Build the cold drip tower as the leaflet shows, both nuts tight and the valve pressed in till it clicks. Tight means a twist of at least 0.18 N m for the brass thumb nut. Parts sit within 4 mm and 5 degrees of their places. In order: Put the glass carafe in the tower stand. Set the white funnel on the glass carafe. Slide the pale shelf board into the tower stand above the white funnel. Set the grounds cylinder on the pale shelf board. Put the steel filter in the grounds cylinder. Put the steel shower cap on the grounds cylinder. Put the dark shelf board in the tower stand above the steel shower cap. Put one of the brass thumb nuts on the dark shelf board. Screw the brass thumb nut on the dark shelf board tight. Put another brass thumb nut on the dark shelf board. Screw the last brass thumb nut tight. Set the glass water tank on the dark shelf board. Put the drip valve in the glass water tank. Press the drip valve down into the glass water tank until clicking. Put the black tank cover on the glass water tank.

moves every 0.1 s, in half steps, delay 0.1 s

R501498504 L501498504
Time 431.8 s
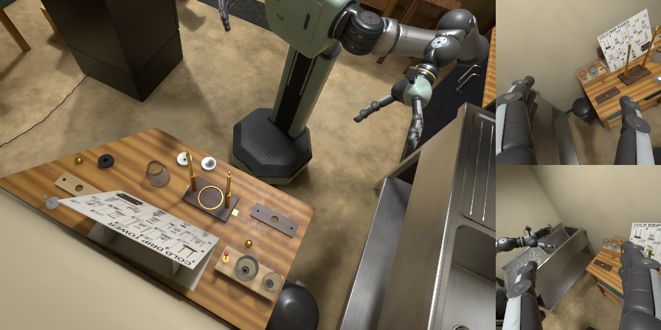C564 R515620415542528414412534468126t500425645i523574647m500574647r477574647e443647515 L602647346445548432443539573126t500576645i523426647m500426647r477426647e697650429

R497504501t500503500i500496500m500496500r500496500
R492512499499504502500t500507500i500493500m500493500r500493500
R483526494501506503500t500510500i500490500m500490500r500490500
R476538490503508503500t500511500i500490500m500490500r500490500
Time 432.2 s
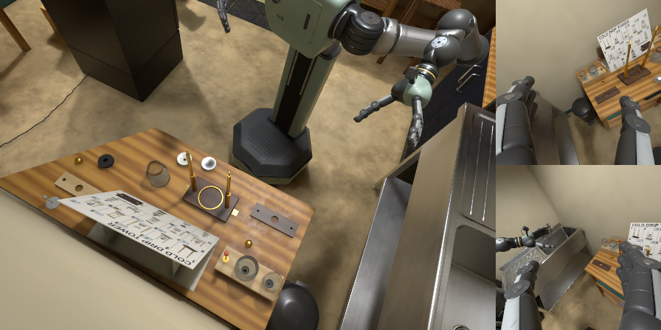C564 R513622415540528413411533470121t500429645i523568647m500568647r477568647e443648515 L603647347445548432443539573126t500576645i523426647m500426647r477426647e697650429

R468552483503512503500t500509499i500490499m500490499r500490499 L499498502
R461566478504516506500t500507499i500490499m500490499r500490499
R456576474506518508500t500506500i500489500m500489500r500489500
R452582473506520508500t500506500i500495500m500495500r500495500
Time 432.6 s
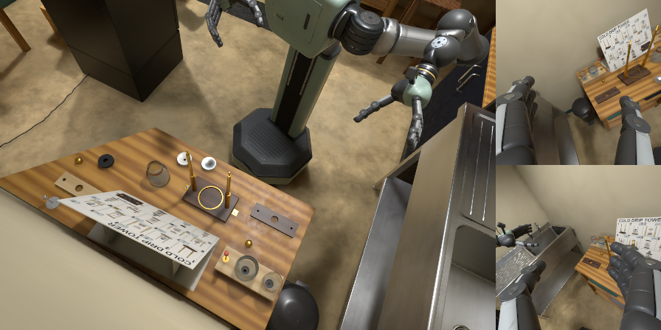C564 R505635410531533411407531479098t500440645i523555646m500555646r477555646e442653517 L602647346445548432443539573126t500576645i523426647m500426647r477426647e697650429

R448586472504520508500t500507500i500494500m500494500r500494500
R448584472504520508500t500509500
R448584472506520506500t500502500i500496500m500496500r500496500
R450584472506520506500t500515500i500490500m500490500r500490500
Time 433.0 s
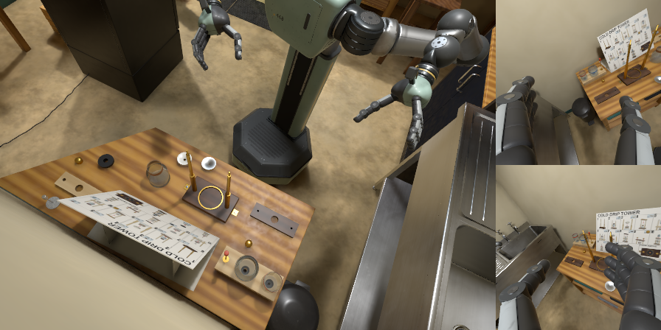C564 R494654403515538409404526495084t500447645i523549646m500549646r477549646e443661519 L602647346445548432443539573126t500576645i523426647m500426647r477426647e697650429

R449586470506520508500t500500499i500500501m500500501r500500501
R451584470504520508500t500502499i500502500m500502500r500502500
R448586472504520508500
R448586472504520508500
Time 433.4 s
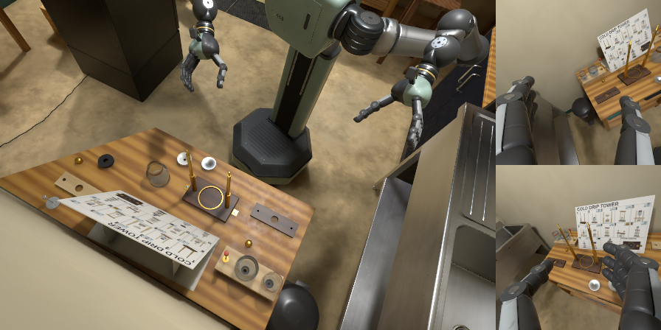C564 R482673396500542409403521510079t500450645i523547647m500547647r477547647e444670518 L602647346445548432443539573126t500576645i523426647m500426647r477426647e697650429

R449586470504522508500
R451586470504522508500
R449586470504520508500
R449586470506520508500e510524491
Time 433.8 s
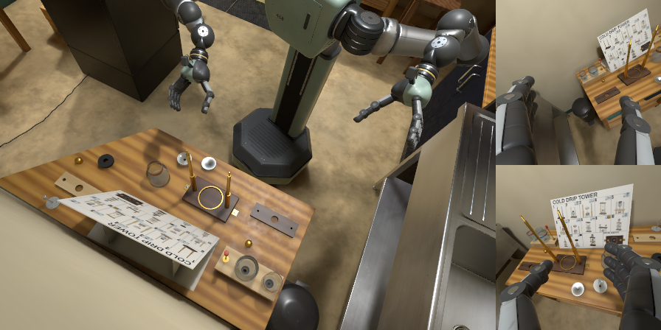C564 R471692389483545412404514525080t500451645i523548647m500548647r477548647e447680517 L602647346445548432443539573126t500576645i523426647m500426647r477426647e697650429

R451584470504520508500e501494484
R450584468504520508500e496476475
R449584470504520508500e495466466
R451580470504520508500e499464455
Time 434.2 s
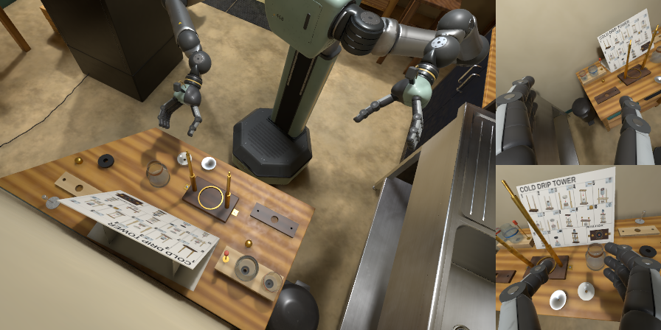C564 R459712382468547418409508540080t500451645i523548647m500548647r477548647e448681514 L602647346445548432443539573126t500576645i523426647m500426647r477426647e697650429

R456572474502518507500e506470447
R462564476502516505500e508472448
R469550481502512505500e511478451
R475538487501510504500e510482459
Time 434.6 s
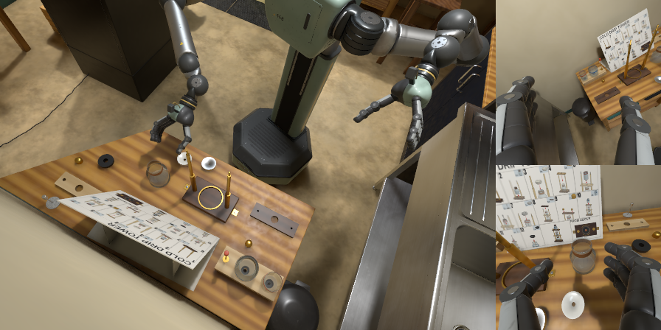C564 R450728376456547424414502551080t500451645i523548647m500548647r477548647e448674503 L602647346445548432443539573126t500576645i523426647m500426647r477426647e697650429

R482528492501508503500e509488469
R489516496e508492477
R496508499e503486486
R497502501e502486488
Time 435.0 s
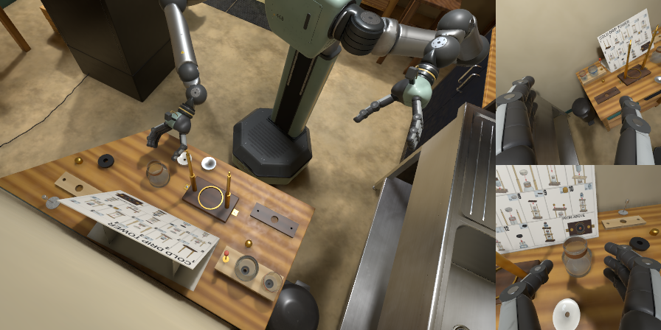C564 R446734374452547426416500555080t500451645i523548647m500548647r477548647e450671496 L602647346445548432443539573126t500576645i523426647m500426647r477426647e697650429

Re500490494
hold
hold
hold
hold
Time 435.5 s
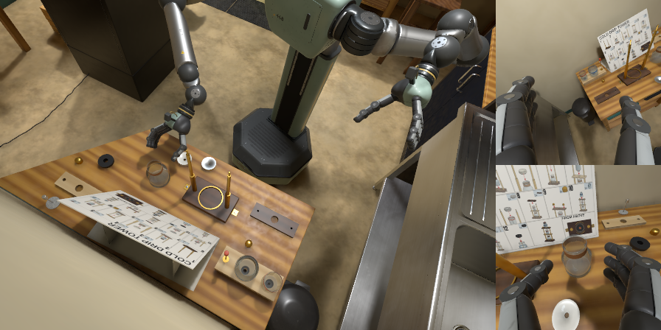C564 R446734374452547426416500555080t500451645i523548647m500548647r477548647e450669495 L602647346445548432443539573126t500576645i523426647m500426647r477426647e697650429

hold
R501498504
R501496504
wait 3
R499502496
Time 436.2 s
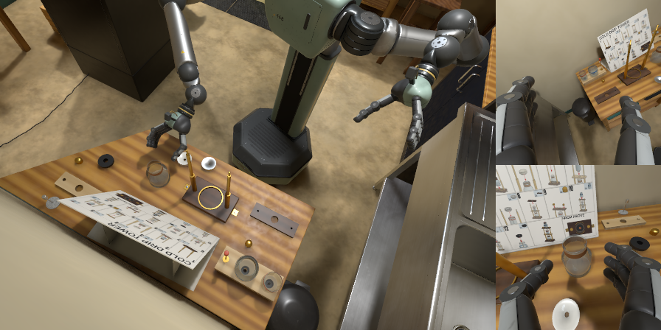C564 R446733374452547426416500555080t500451645i523548647m500548647r477548647e450669495 L602647346445548432443539573126t500576645i523426647m500426647r477426647e697650429

R496506486e510496476
R491512476e515486463
R485516469e519486456
R484520467500502500500e525494453
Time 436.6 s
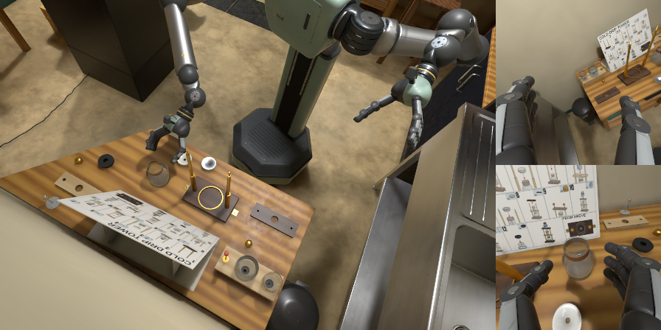C564 R445735370452547426416500555080t500451645i523548647m500548647r477548647e452668491 L602647346445548432443539573126t500576645i523426647m500426647r477426647e697650429

R481516468e524504460
R483514475e517506474
R487512483e512508483
R491506489
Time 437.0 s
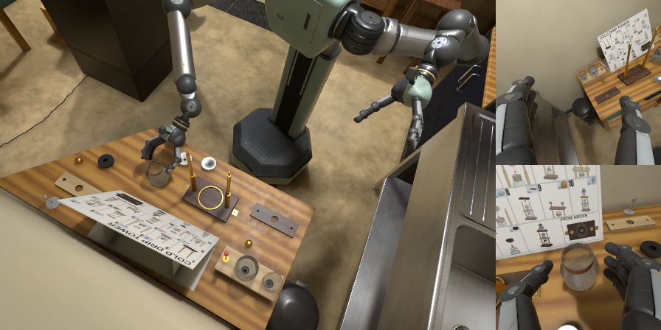C564 R441740363451547427417500555080t500451645i523548647m500548647r477548647e456667483 L602647346445548432443539573126t500576645i523426647m500426647r477426647e697650429

R496502494
R498500499
hold
hold
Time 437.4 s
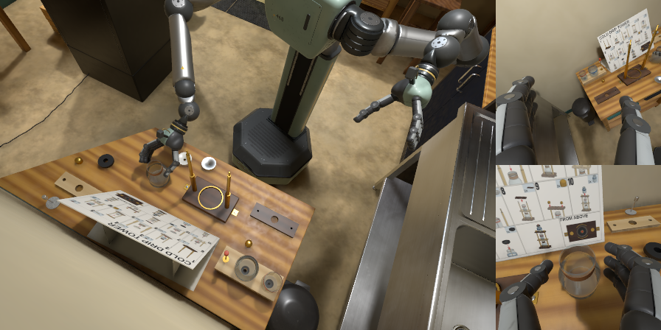C564 R440741361451547427417500555080t500451645i523548647m500548647r477548647e457668481 L602647346445548432443539573126t500576645i523426647m500426647r477426647e697650429

hold
Rt500504500i500496500m500496500r500496500
Rt500507500i500493500m500493500r500493500
R499498502t500510500i500490500m500490500r500490500
Rt500510500i500489500m500489500r500489500
Rt500509500i500488500m500488500r500488500
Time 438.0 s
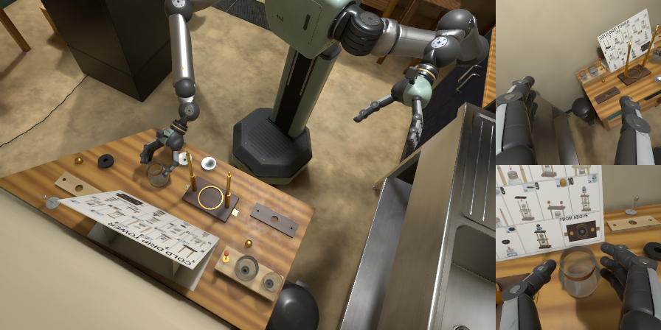C564 R440741361451547427417500556066t500457645i523541647m500541647r477541647e457669481 L602647346445548432443539573126t500576645i523426647m500426647r477426647e697650429

Rt500510500i500488500m500488500r500488500
Rt500511500i500495500m500495500r500502500
Rt500499500i500495500m500495500
Rt500502500i500499500m500498500r500496500
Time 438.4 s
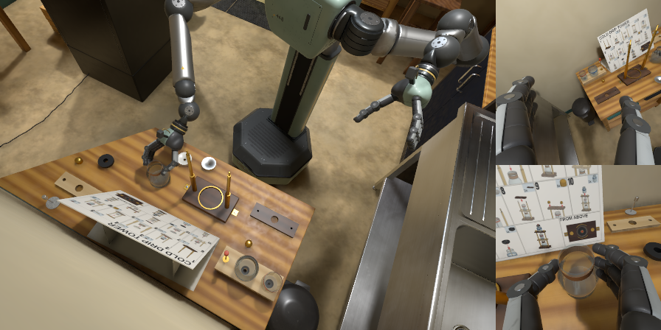C564 R440741361451547427417500555050t500464645i523530647m500532647r477537647e457668481 L603647346445548432443539573126t500576645i523426647m500426647r477426647e697650429

Rt500507498i500496499m500493498r500490498
Rt500516497i500494499m500491498r500489499
Rt500518496i500493498m500491498r500490498
R501496503t500518496m500490498
R501488503r500489498
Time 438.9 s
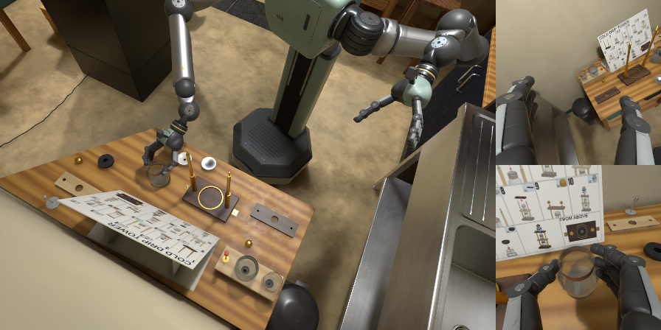C564 R440741361451547427417500555048t500464645i523526646m500530646r477535647e457668481 L602647346445548432443539573126t500576645i523426647m500426647r477426647e697650429

R501476503m500489498
R509464505i500498500
R524458510
R548460514
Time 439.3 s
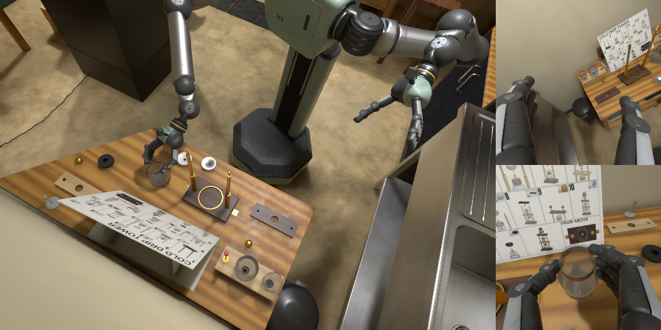C564 R440737361451547427417500556048t500465644i523524645m500531647r477535646e456666482 L602647346445548432443539573126t500576645i523426647m500426647r477426647e697650429

R567468519
R585478523
R596482527
R602484523500502500500
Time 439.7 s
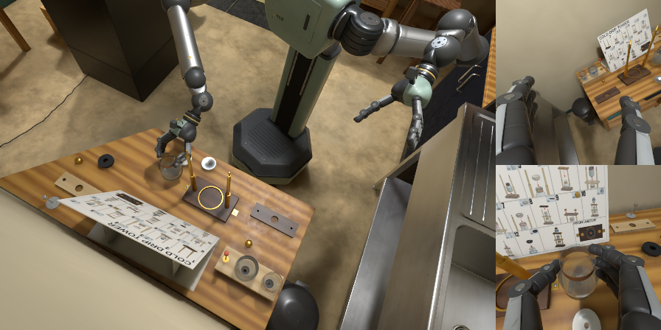C564 R454730365451547426417500555048t500465644i523524645m500531647r477535646e455664483 L603647346445548432443539573126t500576645i523426647m500426647r477426647e697650429

R604488517m500487497e522536478
R603492502e533542467
R599496488e544546458
R583498467
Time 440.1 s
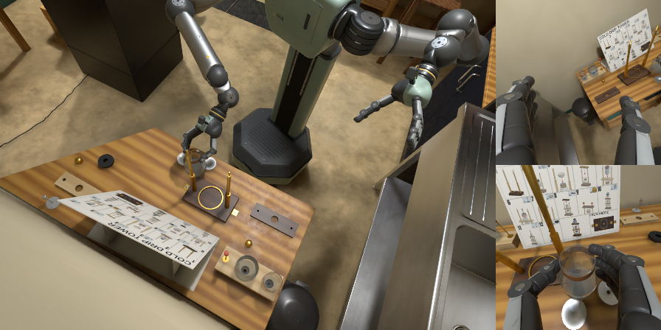C564 R477728368451547427417500556048t500465644i523524645m500531647r477535646e460670479 L602647346445548432443539573126t500576645i523426647m500426647r477426647e697650429

R567502453
R549504443
R534508440
R518508449
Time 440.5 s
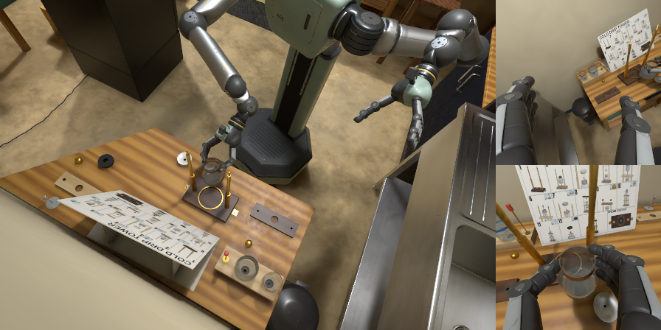C564 R492729357450547427417500556048t500465644i523524645m500531647r477535646e471675467 L603647346445548432443539573126t500576645i523426647m500426647r477426647e697650429

R507506460
R501502473498502499500
R498500487
R501500496500500500500
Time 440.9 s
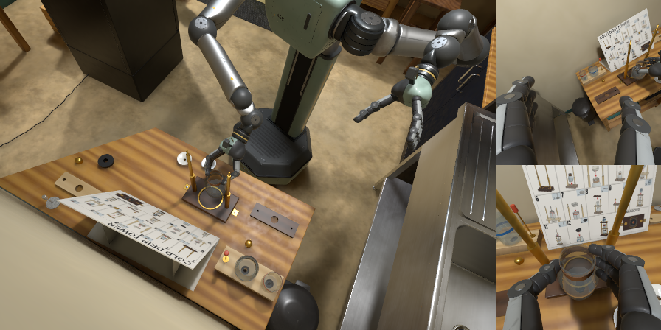C564 R494730347450547427418500557048t500465644i523524645m500531647r477535646e479674461 L602647346445548432443539573126t500576645i523426647m500426647r477426647e697650429

hold
R501498503
hold
hold
hold
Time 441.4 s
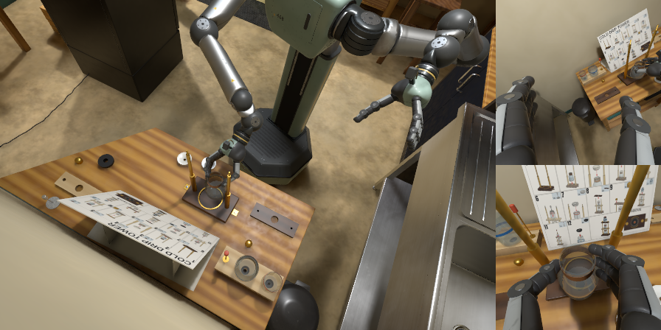C564 R494731346450547427418500557048t500465644i523524645m500531647r477535646e480674460 L602647346445548432443539573126t500576645i523426647m500426647r477426647e697650429

R495496496
R489496488499500502500
R486500480501500504500
R484502478500500506500
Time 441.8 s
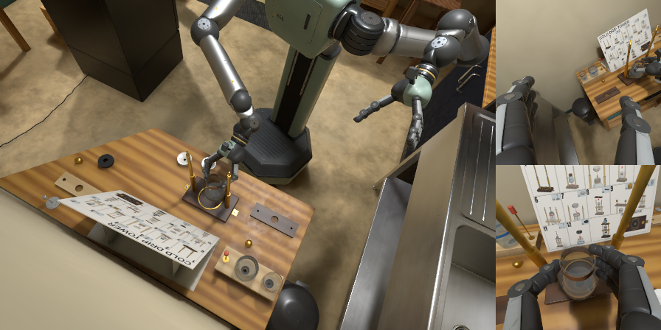C564 R493731344449546427418499557048t500465644i523524645m500531647r477535646e481674459 L602647346445548432443539573126t500576645i523426647m500426647r477426647e697650429

R485508482
R491512490499500502500
R496514499
R499512502
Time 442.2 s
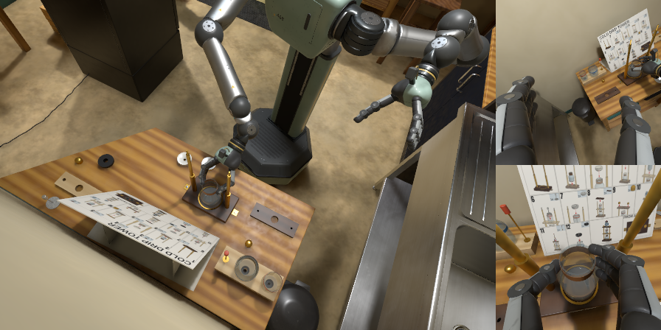C564 R490734340448545428418497557048t500465644i523524645m500531647r477535646e485673457 L603647346445548432443539573126t500576645i523426647m500426647r477426647e697650429

R501510503
R501506503
hold
Ri500500501
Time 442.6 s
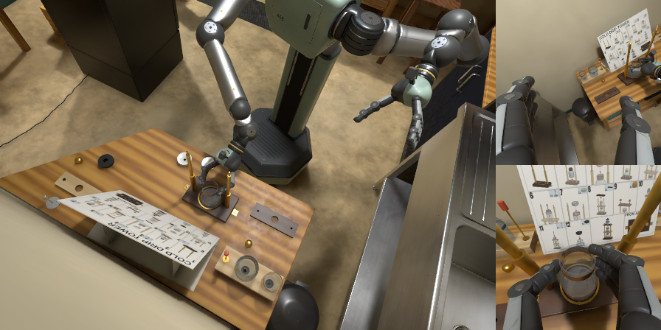C564 R490736340448545428418497557048t500465644i523524645m500531647r477535646e486674456 L603647346445548432443539573126t500576645i523426647m500426647r477426647e697650429

R499500504
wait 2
R499502504t500508499m500493499r500495500
Rt500499500m500499500r500499500
Ri500501500m500501500r500501500
hold
R499498502t500500499i500502500m500501500r500501500
Rt500499500i500503500m500501500r500501500
R499496502t500495500i500508500m500506500r500505500
R499496504500500500500t500492501i500516501m500509500r500509500
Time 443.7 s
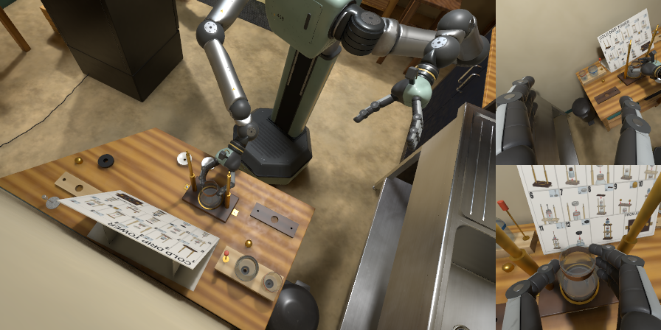C564 R490736340448545428418496557053t500463644i523525646m500533647r477537647e486674456 L602647346445548432443539573126t500576645i523426647m500426647r477426647e697650429

R499498504t500494500i500520500m500507499r500507500
Rt500497500i500511500r500502500
R503496503t500501500i500504500r500498500
R507492509t500501500i500499500r500497500
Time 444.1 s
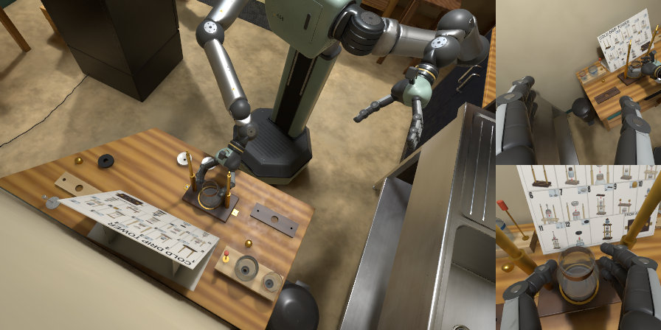C564 R490736340448545428418496557066t500457645i523542646m500541646r477543647e486674456 L602647346445548432443539573126t500576645i523426647m500426647r477426647e697650429

R511488518
R513484530503498499500e478506516
R515484541508494496500
R504492556513490494500
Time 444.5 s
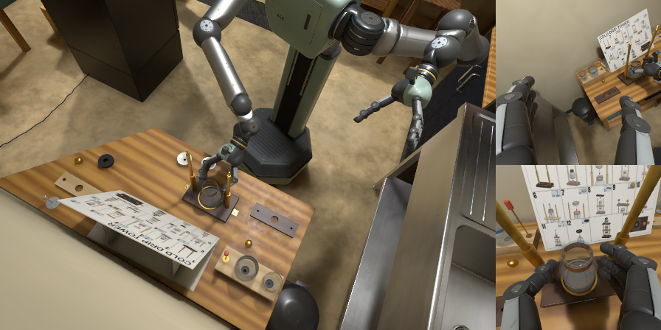C564 R493733345449547428417496556066t500458645i523541646m500541646r477541647e483674458 L603647346445548432443539573126t500576645i523426647m500426647r477426647e697650429

R488502566515488493500
R464514572518484489500
R445524574521482488500
R432530569522480486500
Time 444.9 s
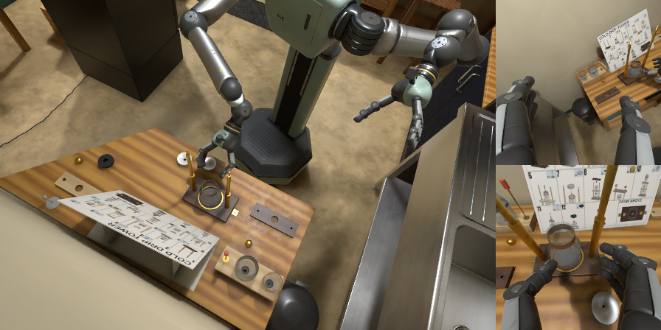C564 R489735359460559429411495546066t500458645i523541646m500541646r477541647e470675468 L603647346445548432443539573126t500576645i523426647m500426647r477426647e697650429

R432532561522480486500e443492567
R436528552518482489500
R447524543516486491500
R456518536513488492500
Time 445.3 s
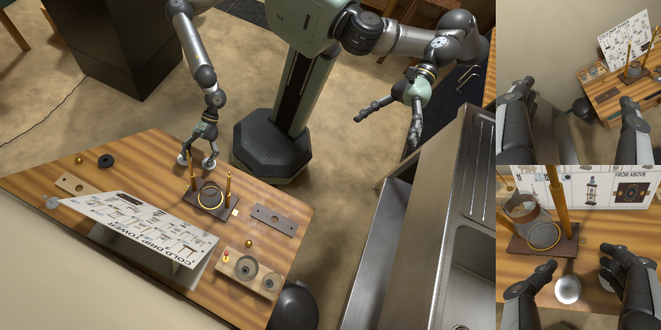C564 R477742370474570434406497534066t500458645i523541646m500541646r477541647e457672483 L602647347445548432443539573126t500576645i523426647m500426647r477426647e697650429

R466514526508490494500
R476510519506494496500
R487504513503496497500
R494500506
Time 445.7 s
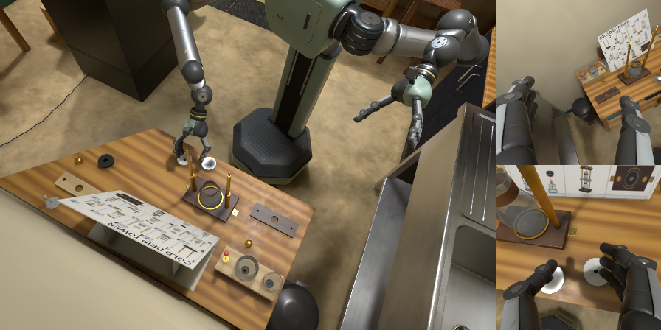C564 R469746376482576438404500527066t500458645i523541646m500541646r477541647e453671489 L602647346445548432443539573126t500576645i523426647m500426647r477426647e697650429

hold
hold
Rt500498501i500501501m500501501r500503500
Rt500490503i500509503m500509503r500514501
Rt500479503i500518503m500518503r500539496
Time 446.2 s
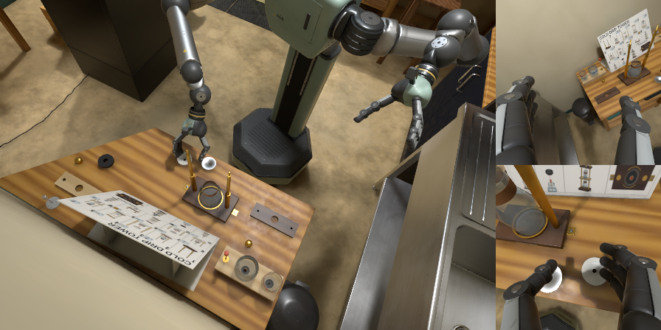C564 R468746377483576438404500527068t500457645i523542647m500542647r477542647e453671490 L603647346445548432443539573126t500576645i523426647m500426647r477426647e697650429

Rt500475501i500528500m500528500r500551488
Rt500477498i500522498r500545483
Ri500516497m500516497r500523487
Rt500490497i500507498m500507498r500510492
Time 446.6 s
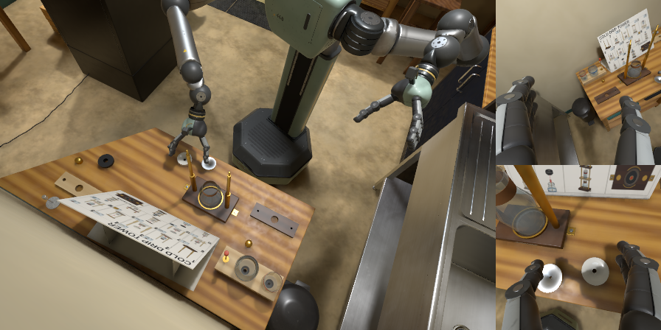C564 R468746377483576438404500527120t500432647i523569648m500569648r477595635e453671490 L602647346445548432443539573126t500576645i523426647m500426647r477426647e697650429

hold
Rt500496499
R497500508t500507500i500497500m500497500r500505495
R494502513497498503500t500511500i500493500m500493500
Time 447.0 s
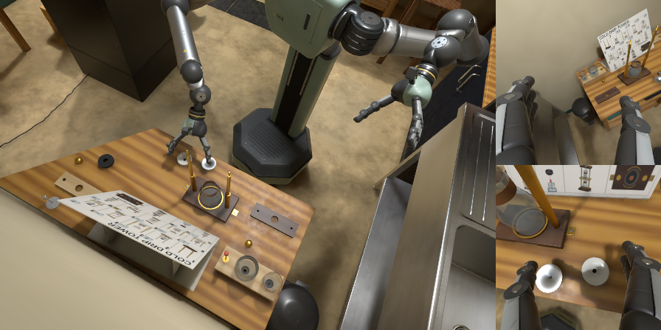C564 R468746377483576438404500527126t500425645i523574647m500574647r477598634e453671490 L602647346445548432443539573126t500576645i523426647m500426647r477426647e697650429

R488506521492494506500t500512500i500490500m500490500
R483512532487492506500t500509500i500490500m500490500e479494543
R480514540487492506500t500508500i500490500m500490500e479484542
R481510538492494506500i500489500m500489500e482478534
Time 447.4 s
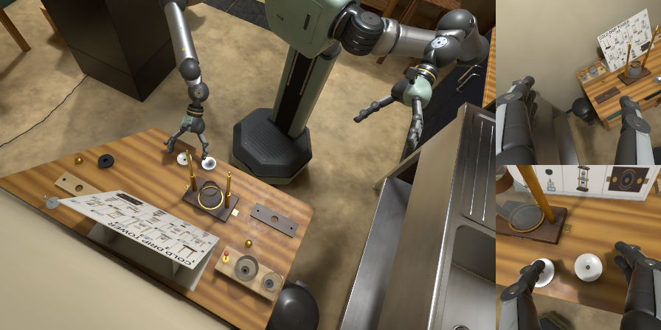C564 R465748382483572433403498523106t500438645i523562647m500562647r477598633e450671496 L602647346445548432443539573126t500576645i523426647m500426647r477426647e697650429

R486510529495496502500t500505500i500489500m500489500e488480521
R491506520t500505500i500489500m500489500e495486509
R495502513t500506500i500496500m500496500e497486501
Rt500507499i500496499m500496499e499486496
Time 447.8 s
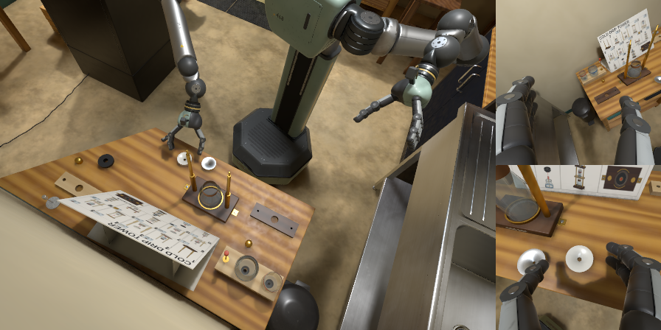C564 R463750387483569430402497520088t500444646i523549647m500549647r477598633e447666501 L603647346445548432443539573126t500576645i523426647m500426647r477426647e697650429

Rt500508499i500497499m500497499
R499500502t500501500i500496500m500496500r500504496
Rt500498499i500499500m500499500r500505496
Rt500500499
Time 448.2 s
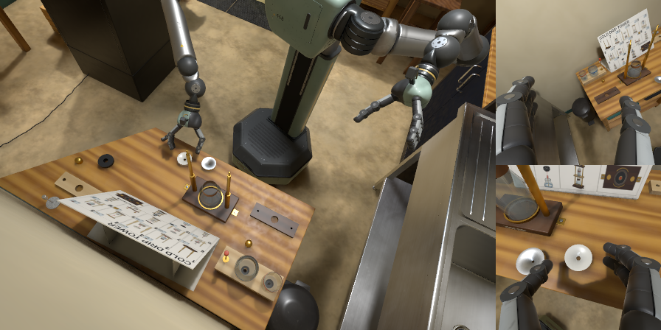C564 R462750387483569430402497520079t500449645i523546646m500546646r477598633e447665501 L602647346445548432443539573126t500576645i523426647m500426647r477426647e697650429

Rt500502500i500499500m500499500
R500502500t500508500i500494500m500494500r500501499
R499510497t500504500i500500501m500500501r500502498
R497520490i500501500m500501500e506502483
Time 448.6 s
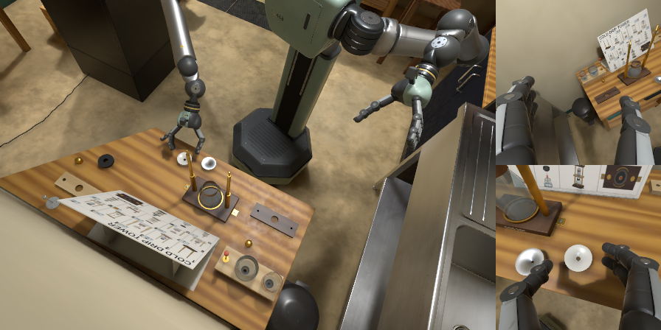C564 R462751387483569430402497520073t500452645i523543646m500543646r477601631e447665501 L602647346445548432443539573126t500576645i523426647m500426647r477426647e697650429

R496530486r500503497e514500467
R497532484e513500469
R496530488r500503497
R496522492
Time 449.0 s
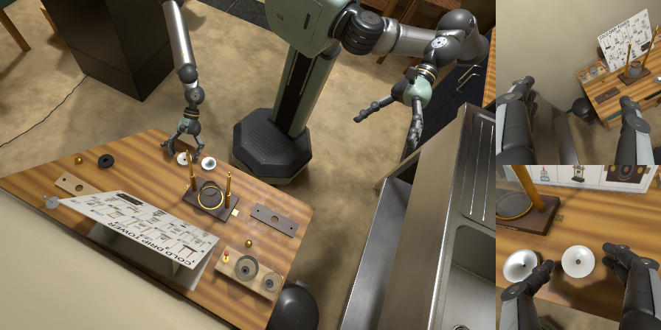C564 R461757383483569430402497520074t500453645i523545647m500545647r477600631e449665495 L602647346445548432443539573126t500576645i523426647m500426647r477426647e697650429

R499512496
R500506500
R500502500
hold
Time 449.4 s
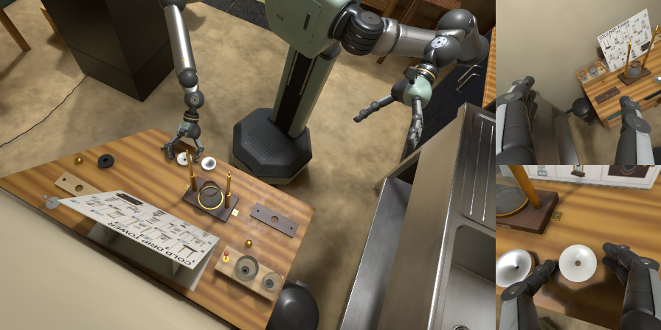C564 R461760382483569430402497520074t500453645i523545646m500545646r477600631e451668493 L602647346445548432443539573126t500576645i523426647m500426647r477426647e697650429

hold
hold
R499498502501502498500t500504500i500496500m500496500r500502498
Rt500507500i500493500m500493500
R501498503t500510500i500490500m500490500
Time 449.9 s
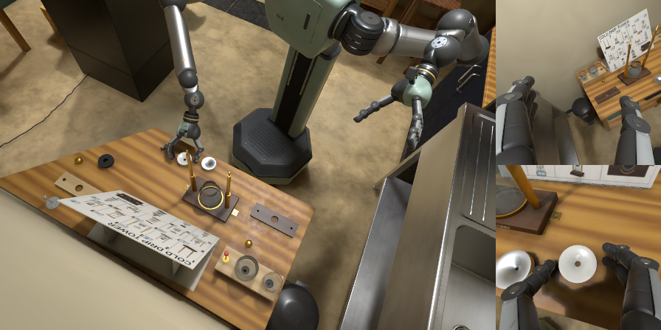C564 R461760382483570430402497521072t500455645i523544646m500544646r477600632e451668493 L602647346445548432443539573126t500576645i523426647m500426647r477426647e697650429

Rt500512500i500489500m500489500r500503497
Rt500503500i500498500m500498500r500503497
R499498504499498502500i500499500m500499500
Rt500499500i500498500
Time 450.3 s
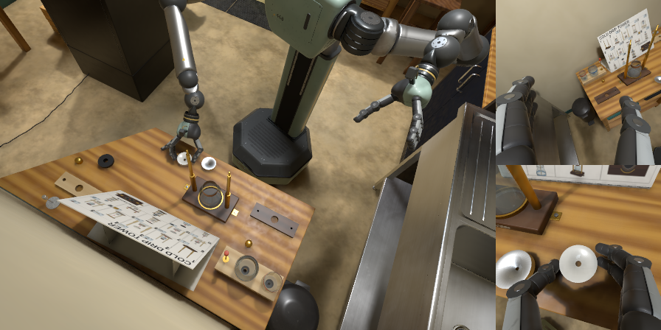C564 R461760382483570430402497521056t500463645i523535647m500536647r477599632e451668493 L602647346445548432443539573126t500576645i523426647m500426647r477426647e697650429

Rt500502500i500498500m500498500
Rt500507499i500495499m500495499r500502498
Rt500511498i500493499m500492499r500498501
R499496502t500512498i500493499m500491499r500495504
R499488502t500511498i500493499m500489498r500495504
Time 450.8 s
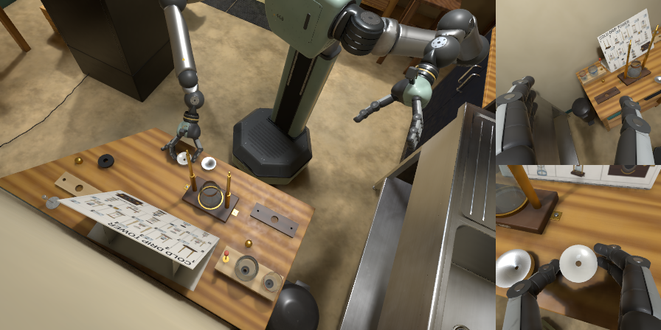C564 R461761382483570430402497520053t500464645i523531646m500535646r477597634e451668493 L602647346445548432443539573126t500576645i523426647m500426647r477426647e697650429

R502476501m500487498r500496503
R507462498500504500500t500510499i500496500m500486498r500497502
R515450493500506500500
R532442481500508500500r500498501
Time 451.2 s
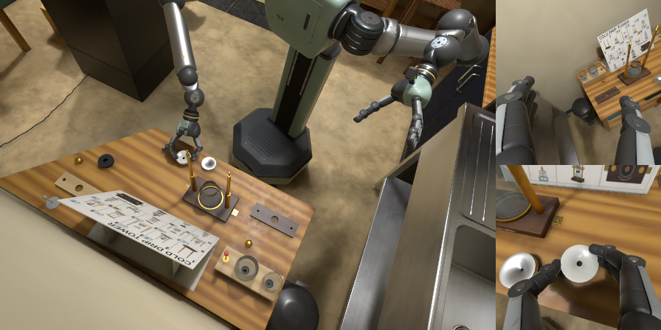C564 R461756382482570430402497521052t500466644i523524645m500536647r477591639e450665493 L602647346445548432443539573126t500576645i523426647m500426647r477426647e697650429

R548436470500510500500t500509498m500488498r500497502
R562434462500512500500t500507499i500502500m500489499r500497502
R566434457500512500500t500505499i500503500m500491499r500496502
R568436456500512500500t500504500i500504501r500499500
